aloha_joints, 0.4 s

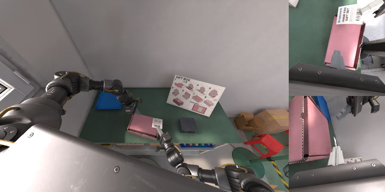R joints 26 22 -110 91 59 -12 -51, 401 2 927, 76 63 -16, 19 1 98, 0. L joints 67 41 -99 101 -48 -8 54, 460 174 950, 1 -42 -91, -100 -3 0, 0. Torso joints 935. Base. Camera 123 22 1625, 60 18 -78, 29 -96 0
[1.164, 0.710, -1.725, 1.761, -0.830, -0.135, 0.942, 0.00, 0.448, 0.391, -1.925, 1.597, 1.037, -0.212, -0.886, 0.00, 0.935, 0.000, 0.000, 0.000]

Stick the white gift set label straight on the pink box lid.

[1.163, 0.710, -1.725, 1.761, -0.829, -0.136, 0.942, 0.00, 0.383, 0.162, -1.890, 1.427, 1.066, -0.292, -0.932, 0.00, 0.936, 0.000, 0.000, 0.000]
